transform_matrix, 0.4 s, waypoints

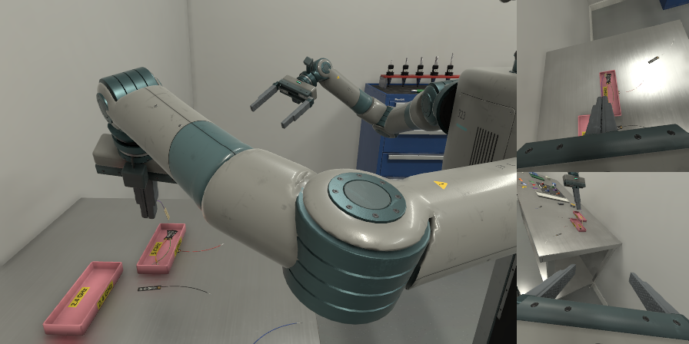R 529 -459 180, 67 56 -49, 72 -65 25, 128. L 750 94 117, 15 -46 -87, -99 -5 -15, 0. Camera 528 682 425, 3 -93 -36, -100 -3 0
right matrix: 0.177 0.722 0.669 0.529 0.518 -0.646 0.560 -0.459 0.837 0.248 -0.488 0.180; gripper: 0.128
left matrix: -0.026 -0.988 0.155 0.750 -0.887 -0.048 -0.459 0.094 0.461 -0.149 -0.875 0.117; gripper: 0.000

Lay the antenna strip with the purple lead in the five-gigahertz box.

right matrix: 0.176 0.722 0.669 0.530 0.519 -0.646 0.560 -0.459 0.837 0.249 -0.488 0.180
left matrix: -0.072 -0.989 0.126 0.751 -0.920 0.017 -0.391 0.096 0.385 -0.144 -0.912 0.071; gripper: 0.004
